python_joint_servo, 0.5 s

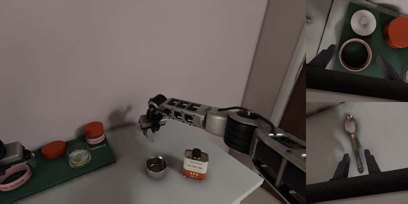R joints 83 21 -88 51 -107 60 28, 689 -168 31, 47 6 -88, 11 -99 0, 36. L joints 88 54 -93 93 -116 70 60, 571 314 53, 45 13 -88, 28 -96 0, 98. Torso joints 316. Base. Camera 129 -26 426, 89 -26 -38, -28 -96 0
right.servo_j([1.456, 0.359, -1.537, 0.891, -1.871, 1.052, 0.486])
right.gripper.move(0.036)
left.servo_j([1.535, 0.945, -1.626, 1.620, -2.017, 1.218, 1.051])
left.gripper.move(0.098)
torso.move(0.316)
base.move(0.000, 0.000, 0.000)

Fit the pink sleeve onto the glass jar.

right.servo_j([1.521, 0.710, -1.551, 1.526, -2.011, 1.132, 0.808])
left.servo_j([1.492, 0.939, -1.638, 1.605, -2.050, 1.178, 1.073])
